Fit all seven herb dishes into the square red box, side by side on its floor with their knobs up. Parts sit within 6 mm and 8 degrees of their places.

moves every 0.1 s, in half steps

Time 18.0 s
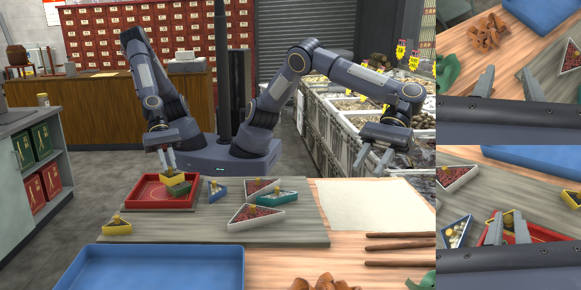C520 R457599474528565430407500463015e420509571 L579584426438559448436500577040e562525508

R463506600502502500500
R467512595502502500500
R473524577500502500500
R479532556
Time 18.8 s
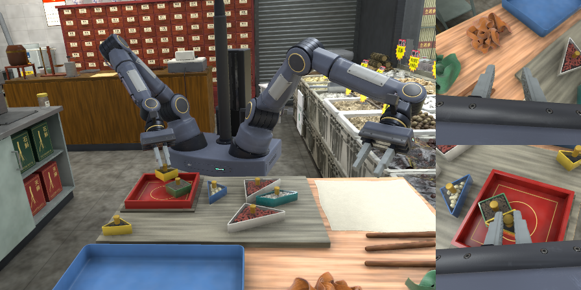C520 R449606498527566430407500464015e396516586 L579584426438559448436500577040e562525508

hold
R500500502498500498500
R502500504496498496500
R504498504494498497500
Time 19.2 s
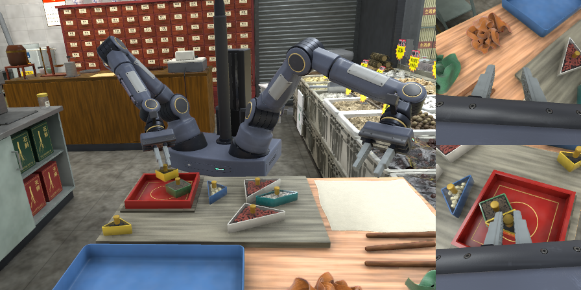C520 R449606498528564428407501464015e393518586 L579584426438559448436500577040e562525508

R504496504494498497500
hold
hold
hold
R496500500
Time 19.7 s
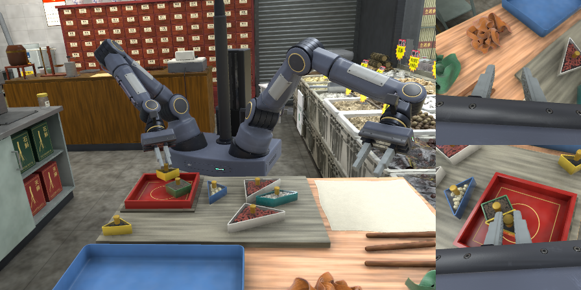C520 R450606498529562427407501463015e390521586 L579584426438559448436500577040e562525508

R494502501
R496504502
R498508502498500500500
R500514502
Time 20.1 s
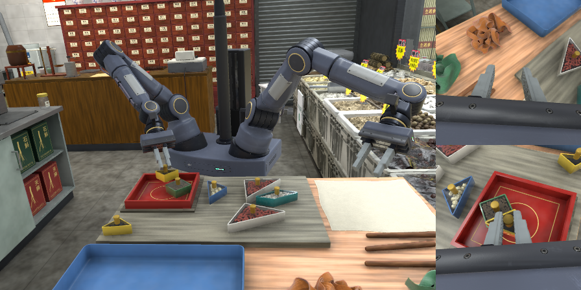C520 R449607498529562427407501463015e389522585 L579584426438559448436500577040e562525508

R500520502
R500522502
R498528504
R500524502
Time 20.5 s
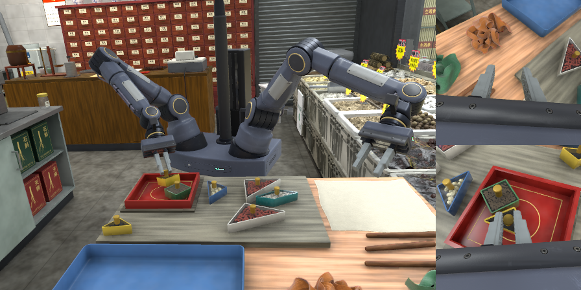C520 R449611498530561427407501463015e384528581 L579584426438559448436500577040e562525508

R498518502
R498512502
R498510504
hold
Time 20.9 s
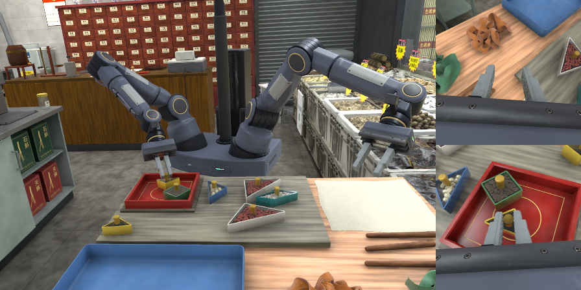C520 R449614498529561427407500463015e383531579 L579584426438559448436500577040e562525508

hold
hold
R500498502500500500500
hold
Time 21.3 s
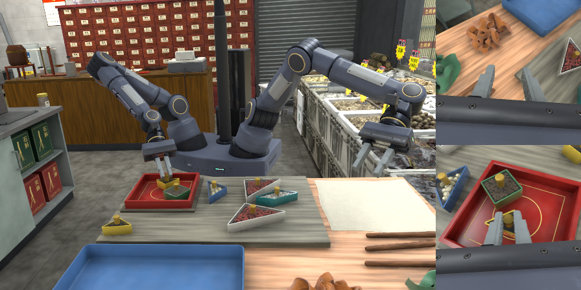C520 R449615498529562427407500463015e383531579 L579585426438559448436500577040e562525508

hold
R498498502
R498498502500500500525
hold
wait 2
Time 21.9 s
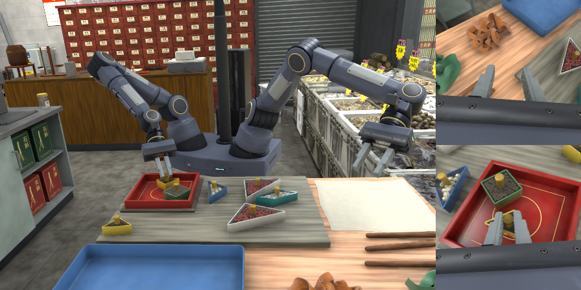C520 R449615498529562427407500463018e383531579 L579584426438559448436500577040e562525508

hold
hold
hold
hold
R498492502
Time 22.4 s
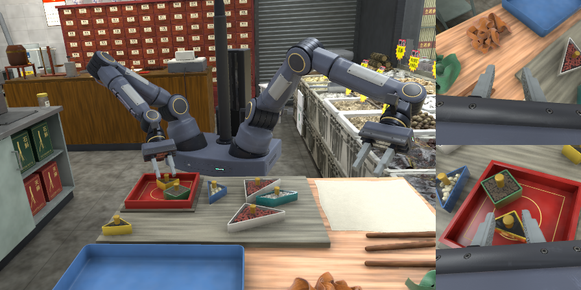C520 R449615498529562427407500463040e383531579 L579584426438559448436500577040e562525508

R500482502500502498500
R504468498502504498500
R509458487502506500500
R521466468504516502500
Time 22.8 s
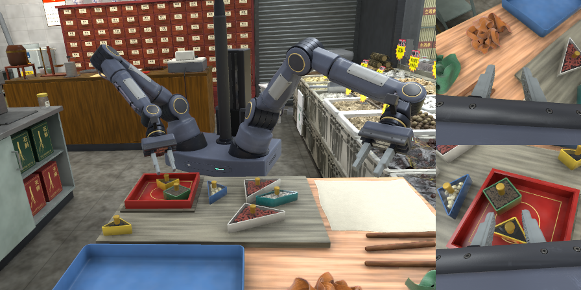C520 R450608496528562427406501465040e389524581 L579584426438559448436500577040e562525508

R530484453506524501500
R535494447506528501500
R532500451506526503500
R521502470504518502500
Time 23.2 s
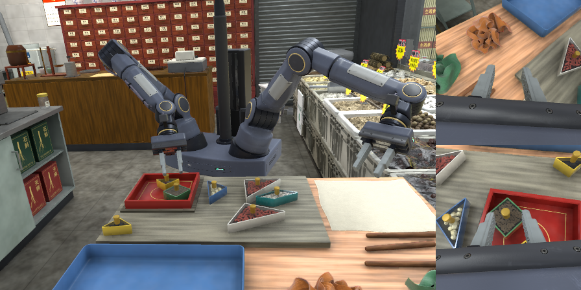C520 R457607485513566426401501484040e401521568 L579585426438559448436500577040e562525508

R511502487502510500500
R502502496
R500500500
hold
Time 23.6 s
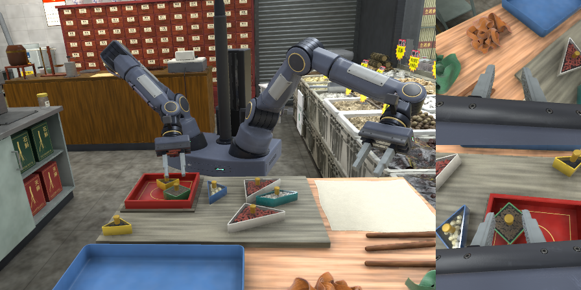C520 R458607482509567426401501488040e403522564 L579584426438559448436500577040e562525508

hold
R500508500
R502516496
R501524490
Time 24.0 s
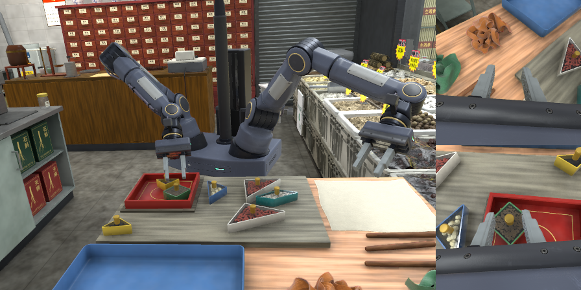C520 R459610481509567426401501488040e403523563 L579584426438559448436500577040e562525508

R501526490
R499524494
R500516496500500502460
R500508498
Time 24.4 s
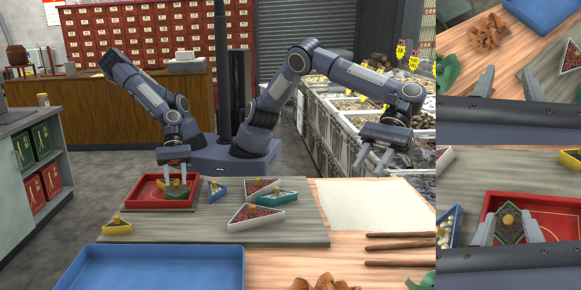C520 R459615479509567427401500488040e402527558 L579584426438559448436500577040e562525508

R500502500
hold
R498500502
hold
hold
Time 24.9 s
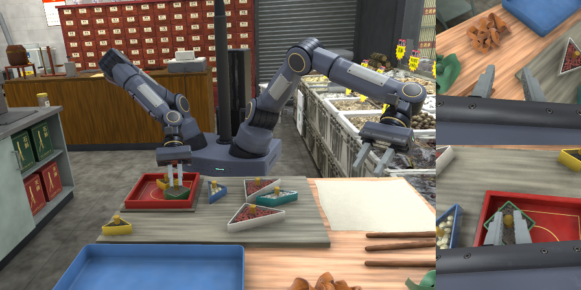C520 R459615479509567427401500488015e402528557 L579584426438559448436500577040e562525508

R500490504
R500478504
R500454502
R498434504500502500500
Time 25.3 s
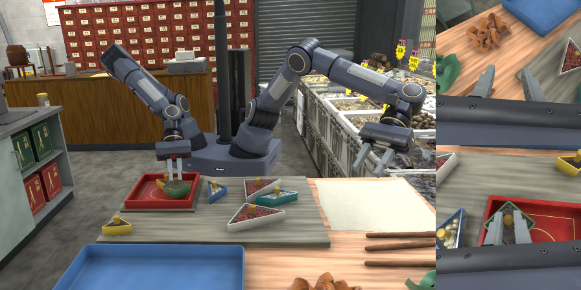C520 R459609479508567427401500488015e403524560 L579584426438559448436500577040e562525508

R497438516500508500500
R499456528500512500500
R497492536498516500500
R498518540498520500500
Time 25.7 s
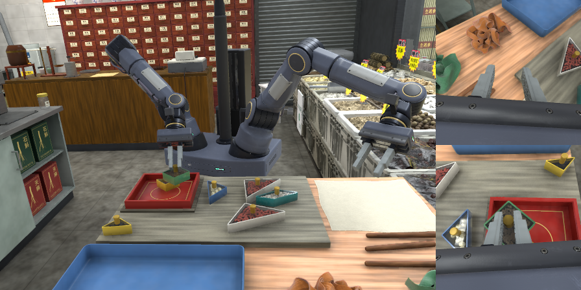C520 R459603486501567426400500499015e407517568 L579584426438559448436500577040e562525508

R497526532500516500500
R500518518500508500500
R499508508500504500500
hold
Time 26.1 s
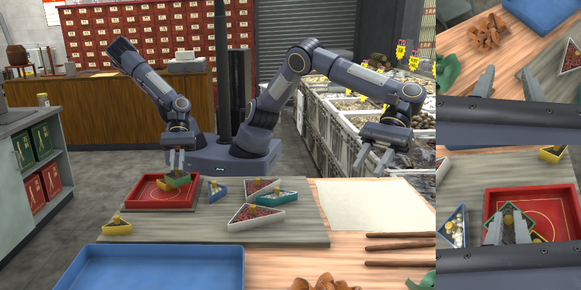C520 R459606489496567426400500505015e408518565 L579584426438559448436500577040e562525508

R498498504
hold
hold
R498502502
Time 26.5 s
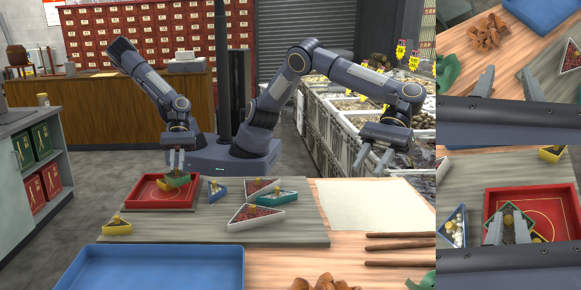C520 R459606489496567426400500505015e408518565 L579584426438559448436500577040e562525508

R498508502500498500500
R498514502
R500518502
R500522502
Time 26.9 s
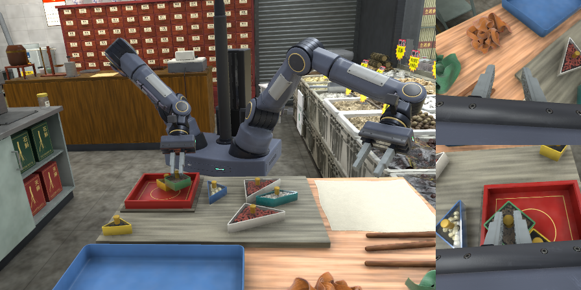C520 R459609489497567426400500504015e408520563 L579584426438559448436500577040e562525508

R500524502
R498522502
R498520504
R498512504
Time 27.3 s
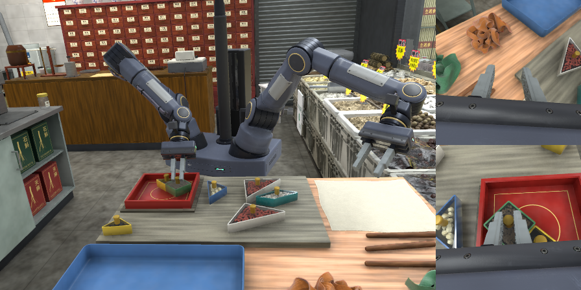C520 R459615489497567426400500504015e407523558 L579584426438559448436500577040e562525508

R500506502
R500502502
hold
hold
R498500502500500500525
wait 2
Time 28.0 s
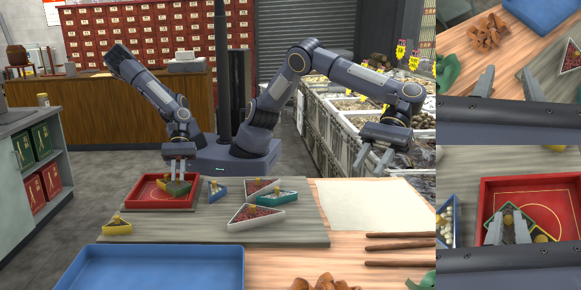C520 R459615489497567426400500504015e407524558 L579584426438559448436500577040e562525508

hold
hold
R500498502
hold
hold
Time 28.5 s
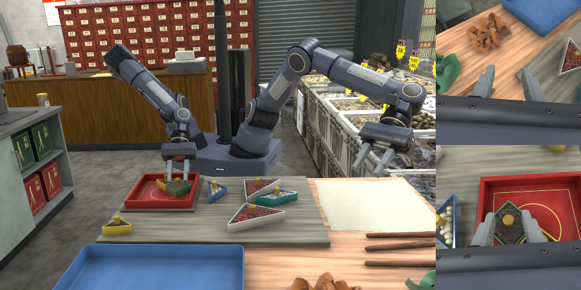C520 R459615489497567426400500504040e407524557 L579584426438559448436500577040e562525508

hold
hold
R498490502
R500482502
R506468503
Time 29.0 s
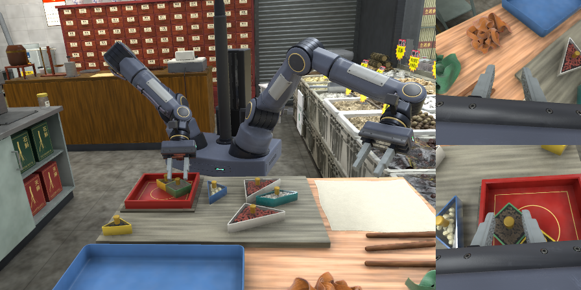C520 R459613489497567426400500504040e408523559 L579584426438559448436500577040e562525508

R514458503
R534464501
R560478499
R580492499
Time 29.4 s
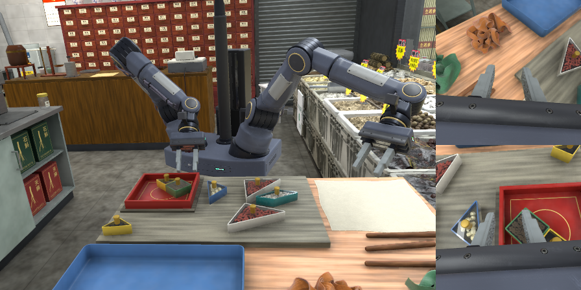C520 R469606488497567426400500504040e413519559 L579584426438559448436500577040e562525508

R590500500e555520447
R586506500500500498500
R570510500
R544510500
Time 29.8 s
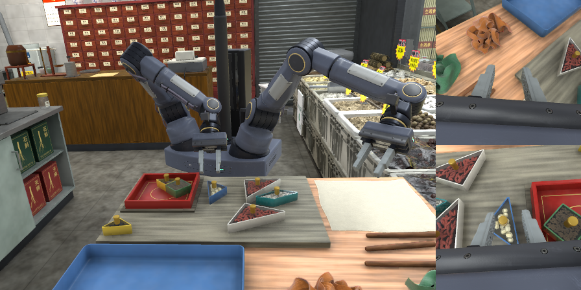C520 R486608487497568426400500504040e425523549 L579584426438559448436500577040e562525509

R520508502500500500500
hold
hold
R500498502
hold
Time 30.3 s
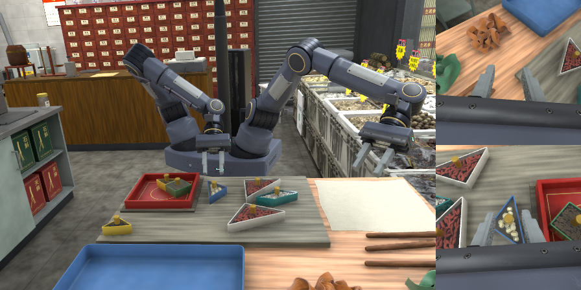C520 R488609487497568426400500504040e427524547 L579584426438559448436500577040e562525509

hold
hold
R498508498
R500518496
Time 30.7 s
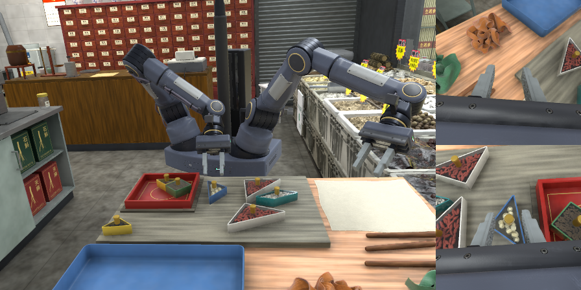C520 R488611487497568426400500504040e427525547 L579584426438559448436500577040e562525509

R499524492
R499526492
R497524492
R500518496500500500460
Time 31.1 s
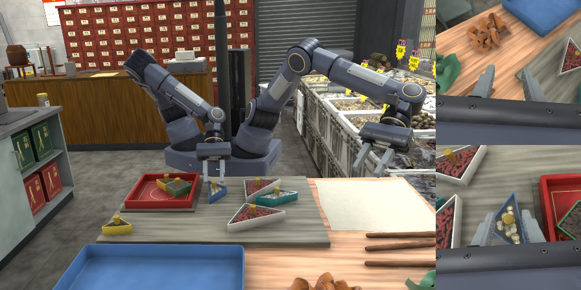C520 R488616485497568426400500504040e429529543 L579584426438559448436500577040e562525509

R500508498
R498504500
hold
hold
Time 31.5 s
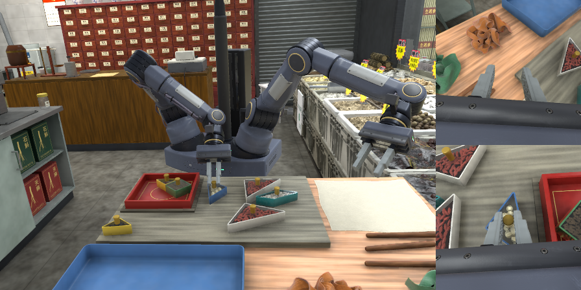C520 R488617484497568426400500504015e429530542 L579584426438559448436500577040e562525509

hold
R500492502
R498480502
R496456504500498500500
R493438509500494500500
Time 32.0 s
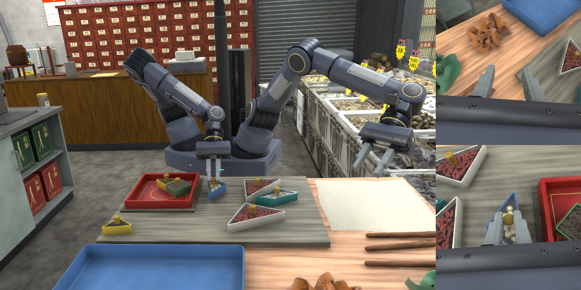C520 R487613484497568427400500504015e428527545 L579585426438559448436500577040e562525509

R484430518500486500500
R470436525500478500500
R461458532500472500500
R457480536500468500500
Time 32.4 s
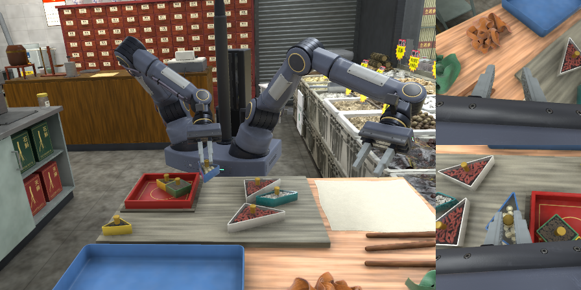C520 R482600489508568427401500489015e417518559 L579584426438559448436500577040e562525509

R453492538500464500500
R453498540500464500500
R455504540500466500500
R455510540500466498500
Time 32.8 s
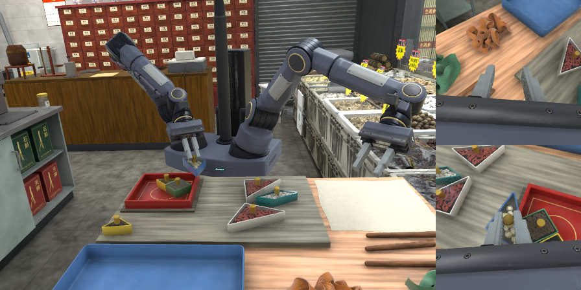C520 R472599498527568432407500463015e405514576 L579584426438559448436500577040e562525508

R459522536500468498500
R469530529500474500500
R480526518500484500500
R491516511500492500500
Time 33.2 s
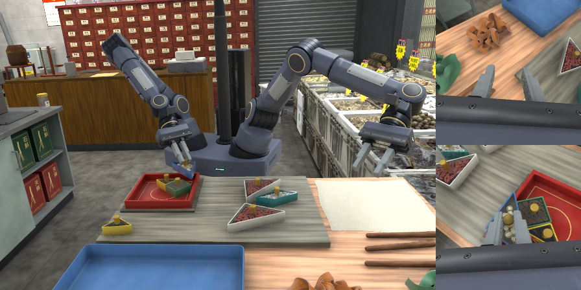C520 R465605503540568438416501445015e398516583 L579584426438559448436500577040e562525508

R497506506
hold
hold
R500502502500502500500
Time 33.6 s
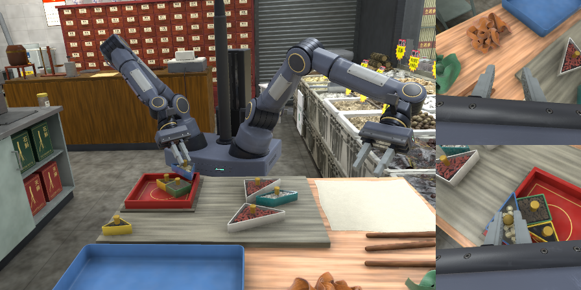C520 R465606504541568439417500444015e397516582 L579584426438559448436500577040e562525508

R500506502
R498514502
R498520502
R498524502
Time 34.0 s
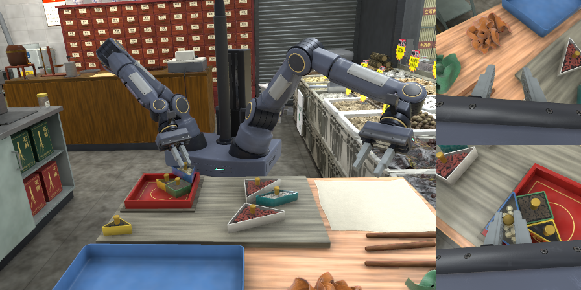C520 R465609504541568439416500445015e393521579 L579584426438559448436500577040e562525508

R498524502
R498522502
R500518504
R500514504
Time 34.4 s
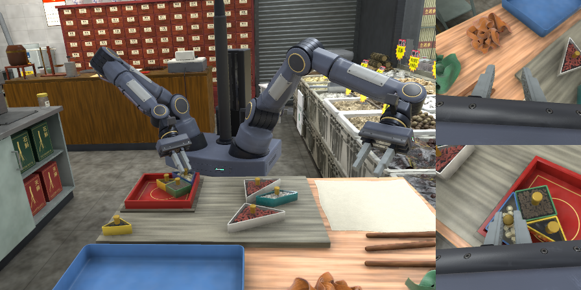C520 R465614504541568439416500445015e388528575 L579584426438559448436500577040e562525508

R500508502
hold
hold
R498500502500500500525
hold
